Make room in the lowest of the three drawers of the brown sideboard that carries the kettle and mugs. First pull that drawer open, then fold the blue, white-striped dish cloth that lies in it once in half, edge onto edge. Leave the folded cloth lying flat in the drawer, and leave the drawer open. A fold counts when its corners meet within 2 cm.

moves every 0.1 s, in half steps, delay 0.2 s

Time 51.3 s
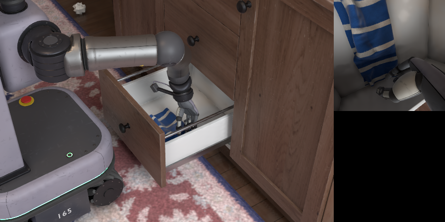C542 R508808566481566427557568546012t513522605i512557605m506536563r491534555e495708540

R488544472
R480534472
R474524475
R473518479e506498487
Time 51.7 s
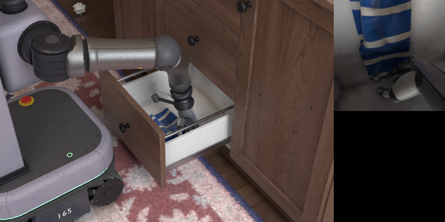C542 R507815560483556419553575540012t513522605i512557605m506536563r491534555e494714542

R480520487
R491522494
R498518498
R500512500
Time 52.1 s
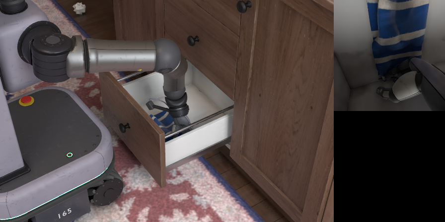C542 R503818557483556419553575541012t513522605i512557605m506536563r491534555e494715541

Ri500503501
R498504500i500505501
R498490502i500506502
R497472508500502500500i500507502
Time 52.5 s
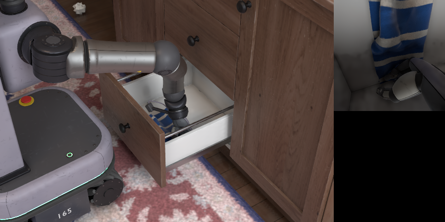C542 R503819557483556419553574541010t513522605i513552604m506536563r491534555e494716542

R494452523506506501500i500507502
R489440541514510500500i500502500
R482444558524516500500i500499499e512444476
R477456569531522499500i500498499
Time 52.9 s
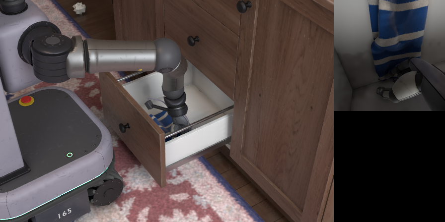C542 R503814559482557420554574541013t513522605i513559606m506536563r491534555e495711541

R473468577535526500500
R471474578536528500500
R468480582538528500500
R464486583538526500500e503488494
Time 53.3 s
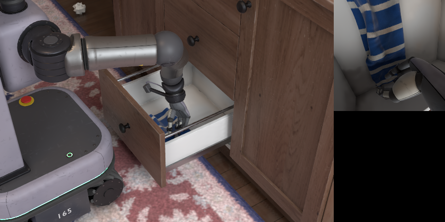C542 R499808570474570433559566546012t513522605i513557605m506536563r491534555e496706539

R458494586538526500500e501492496
R456498586538526500500e499500504
R456500582536526500500e499500508
R460504574533522499500e496504512
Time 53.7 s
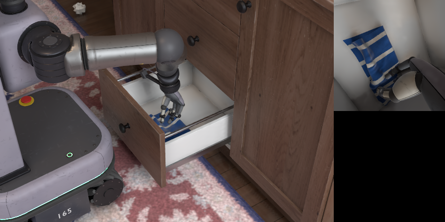C542 R493806584465582454566556550012t513522605i513557605m506536563r491534555e496705539

R466504559524518500500e496504510
R475502543518512501500
R486506524510508500500
hold
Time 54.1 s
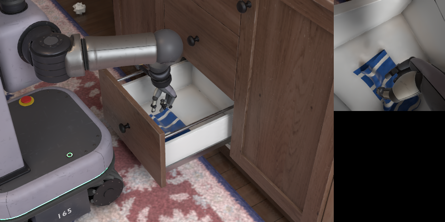C542 R486806597461588473572547550012t513522605i513557605m506536563r491534555e495707541

hold
hold
hold
R498508500505502497500
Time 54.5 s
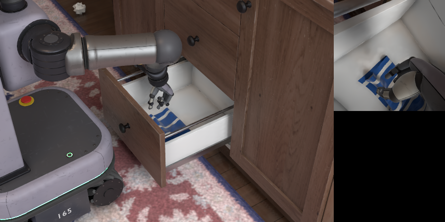C542 R485806599460589477574546550012t513522605i513557605m506536563r491534555e495708541

R496516499507504493500
R492526499512504490500
R490530498514506486500
R488534498517506484500
R488536498517506484500
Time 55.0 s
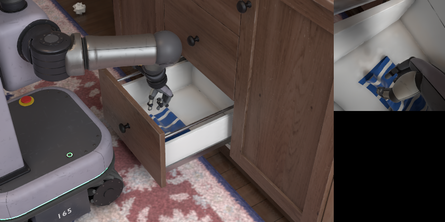C542 R484809599463591482576541550012t513522605i513557605m506536563r491534555e495709541

R490538498514506488500
R494538501
R496536501505502497500
R498532502
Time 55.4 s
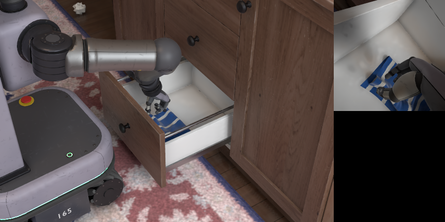C542 R483814599470595491580531551012t513522605i513557605m506536563r491534555e494715540

R500522500
hold
hold
hold
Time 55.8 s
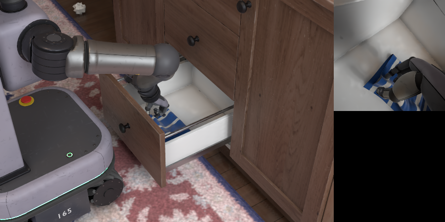C542 R482819599471595492581529551012t513522605i513557605m506536563r491534555e493718540

hold
Rt500505500i500495500
hold
R500504500t500505500
Rt500505500i500495500
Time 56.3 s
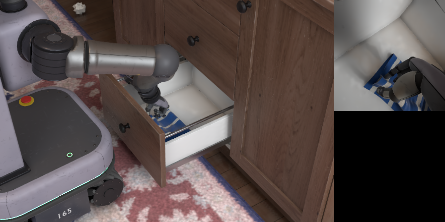C542 R483819599471595492581529551008t513525605i513554605m506536563r491534555e493718540

Rt500504500i500495500
Rt500505500i500495500
Rt500505500i501494500
Rt500505500i501495500
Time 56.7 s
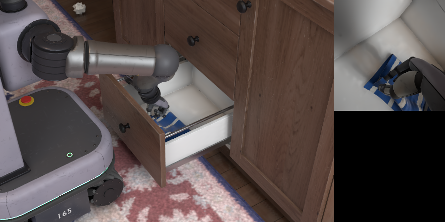C542 R483819599471595492581529551000t513530605i513549606m506536563r491534555e493718540

Rt500505500i501494500
Rt500505500i501494499
Rt500507499i501493498
Rt500508499i501495499
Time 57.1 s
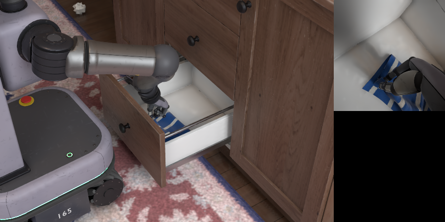C542 R483819599471595492581529551000t513533606i514545606m506536563r491534555e493718540

Rt500510497i501491497m500500499
Rt501515494i502485494m500500497r500500498
Rt501520492i503479491
Rm500500497r500500497
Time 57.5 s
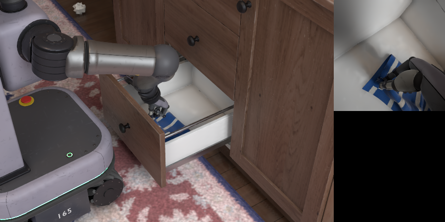C542 R483819599471595492581529551000t513533606i514545606m506536562r491534555e493718540

Rm500500497
Rr500500498
Rt501521493m500500497r500500498
R500504502r500500498
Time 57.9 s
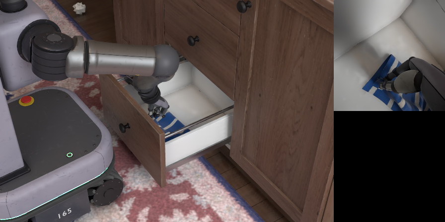C542 R483819599471595492581529551000t513533606i515545606m506536558r491534552e493718540

Rm500500497r500500498
Rr500501498
R502504500m500500498r500501498
Rm500501498
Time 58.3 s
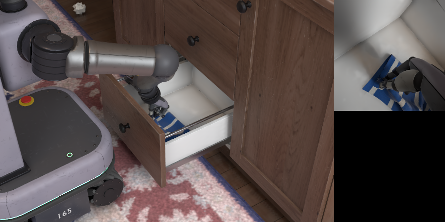C542 R483819599471595492581529551000t513534606i515546606m506536554r491534549e493718541

Rr500501498
R500502500
R498498502500500502500m500501499r500501499
R495490503499502506500r500501499
R493482505496502512500
R493476507495502515500
R489478506495502517500
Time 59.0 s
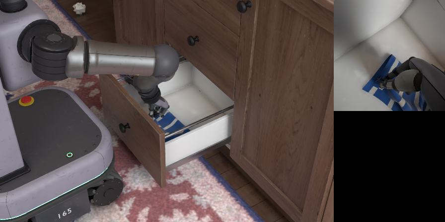C542 R482819599469595492581531550000t513534606i515546606m506538552r491536547e493717541

R485482504495502517500
R482490501495500515500
R480496501493500515500
R478502498493500515500
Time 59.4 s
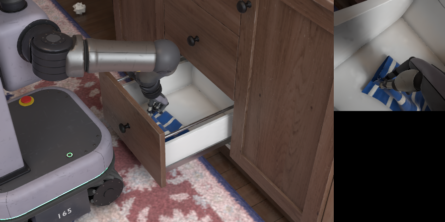C542 R480815600460591490578540549000t513534606i515545606m506538552r491536546e494714541

R480506499494502513500
R484514497494502511500
R492522497
R504526501497500504500
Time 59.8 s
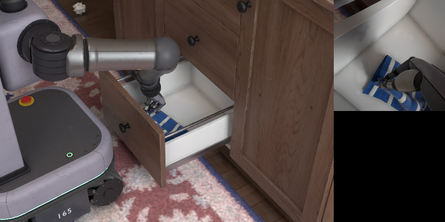C542 R477815600453587487574547547000t513534606i515545606m506538552r491536546e493714543

R512526504
R515520507
hold
hold
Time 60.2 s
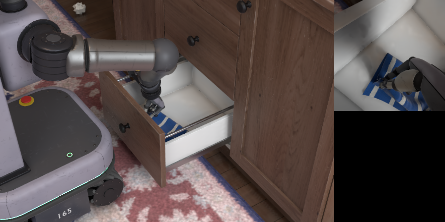C542 R477818600450586486573550546000t513534606i515545606m506538552r491536546e492716544

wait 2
Rt502519493i503480492
R500500502t501512496i501488495m500499502r500499502
R499498504502498500500t500497499i499502499m500499505r500498505
R499496506t501487498i499515500m500499508
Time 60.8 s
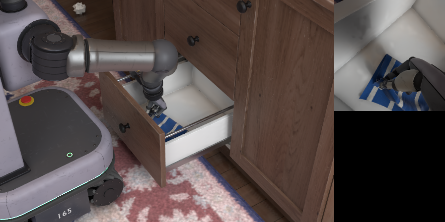C542 R478819600451586486573550546000t512534606i514545606m506538553r491536547e492717544

R499496506502496500500t501485498i499514499m500501506r500499505
R499496508t500486498m500500506r500500505
R499496508502496502500t500494500i500504500m500499503
R499494508
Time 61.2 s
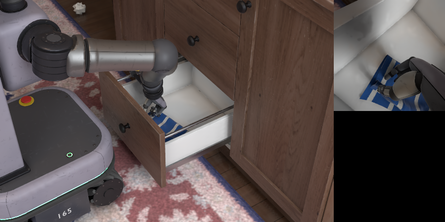C542 R478818601451586486572550548014t513522604i513558605m506537560r491534553e492716544

R499494506502498502500
R499496506502498500500
R499504504502498500500
R499510504
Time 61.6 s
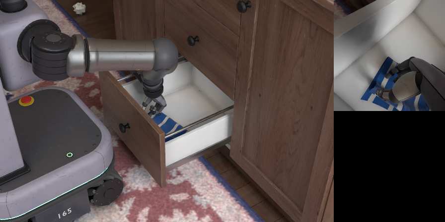C542 R477817602450585486571550549015t513520605i513559606m506536562r491534555e492716544

R500514502
R500516500
R508512503502504500500
R515508507502508500500
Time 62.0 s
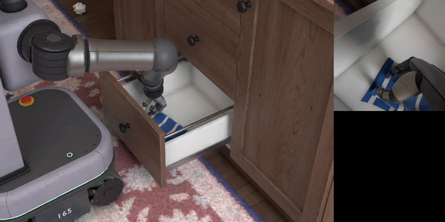C542 R477818602450585486571550550015t513520605i513559606m506536562r491534555e492717545

R523504510504512499500
R528504513504514499500i499502500
R530504513504514499500
R530504513504514501500i499503500
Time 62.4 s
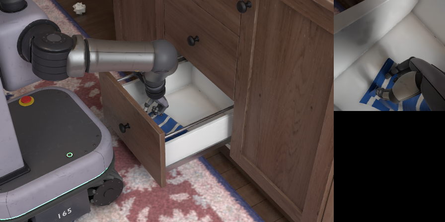C542 R480819604449586490573549547014t513520605i513557605m506536562r491534555e492718545

R528502513504514501500i499504500
R530502513506514499500
R528502515506516499500i499504501e503502492
R530504515506516499500i500504501
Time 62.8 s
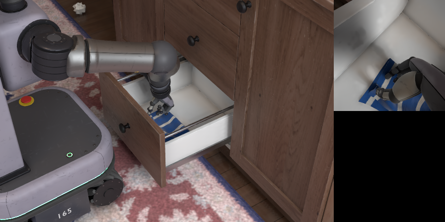C542 R485819606449586496577548542014t513520605i512557605m506536562r491534555e492718545

R528504513504514501500
R530504513504514501500
R528504513504514499500
R528504513504514499500
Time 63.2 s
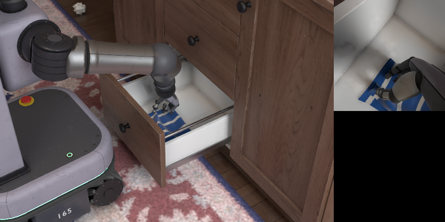C542 R490819608449586503580547537014t513520605i513558605m506536562r491534555e491720544

R526504512504514499500i499505501
R524504512504512501500
R517504509
R509504506502504500500i499505500
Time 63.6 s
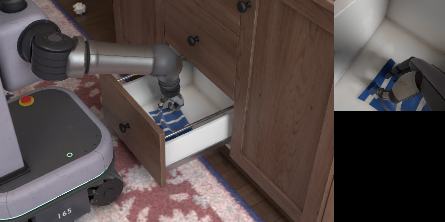C542 R494819610449586509583546532015t513520605i513558605m506536562r491534555e491721544

hold
hold
hold
hold
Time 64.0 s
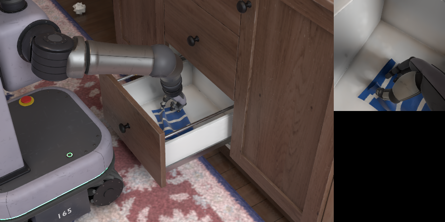C542 R495819611449586511584545531015t513520605i512559605m506536562r491534555e491721545

R500504500501500496500t500498500i500508501
R502504500501500494500
R506504501502500488500i500509501
R508504501505502485500
R508506501506502479500t500499500i499508500
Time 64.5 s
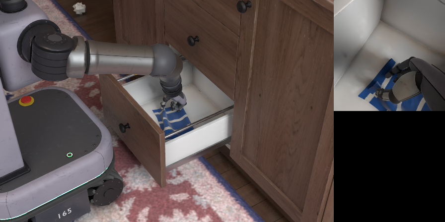C542 R496819611452587512585543531017t513518605i513560605m506536562r491534555e491720545

R508506501508502475500
R508508501509502471500
R506510501509502469500i499506500
R502510502509504467500
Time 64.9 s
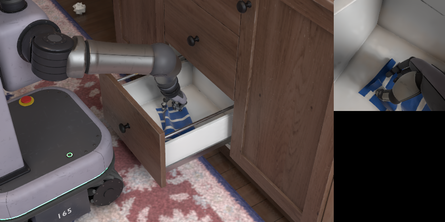C542 R498819611463592516590531531019t513518605i513563605m506536562r491534555e491721544

R496510499512504465500
R494510499512504465500i499504501
R490512500511504467500e493520495
R479514505510502473500i499502501e489488543
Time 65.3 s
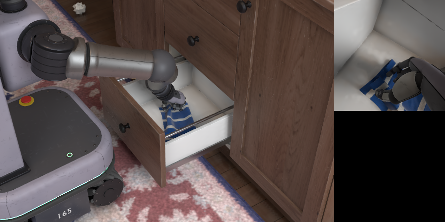C542 R498820612481596522595512531020t512517605i512565605m506536562r491534555e490725542

R489512502507502479500i499501501e487448583
R498508500505500485500e486440585
R509506495t500504499i501494499e491454557
Rt500512498i502487498m500500498r500500498e496476524
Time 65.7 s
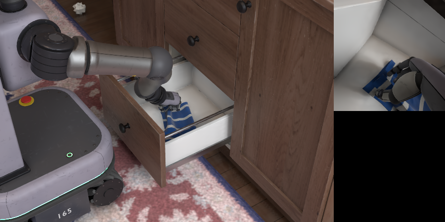C542 R497821612495596527595497530022t513517605i511566606m506536562r491534555e488722550

Rt500513498i502487497m500500497
Rt499507499i501493499r500500498
R500504500500500500500m500500497r500500498
Rt499499501i500502501m500500497r500500498
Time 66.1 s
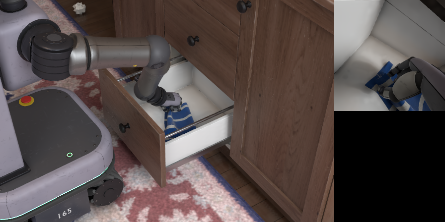C542 R498821612496596527595496529005t514527603i513554604m506536560r491534553e487720553

Rt499498501i500502501m500500498
Rt499493502i500506501m500500501r500500501
R502504502t499487501i499509500m499500504r500500503
Rt499486501i499510500m499501505r500499504
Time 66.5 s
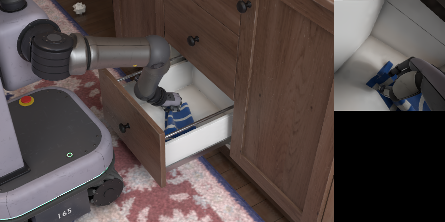C542 R498821612496596527595496529007t513527603i513556605m506536557r491534552e487720553

R502504502t499486500
R502506502t499488500
Rt498489500
hold
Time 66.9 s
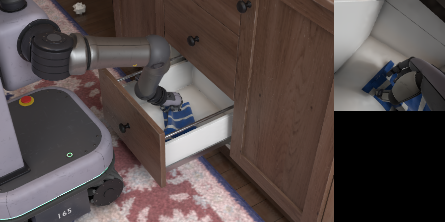C542 R499821612496596527596496529024t514515604i512566605m505537562r491533556e487720553

hold
R498506500
hold
Rt498497500
R500504500t499500500i501499500
R504494501t500507500i501494500m500500499r500501499
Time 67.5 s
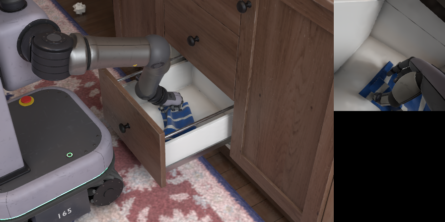C542 R499821612496596527596496529029t513510604i512566605m505537562r491533556e487719553

R508486501t500512499i501489499m500500497r500500497
R515488505t500515498i501487498
R517500507t500498500i500505500m500500501r500500501
R513514506i499509501m500500502
R508520503m500500503
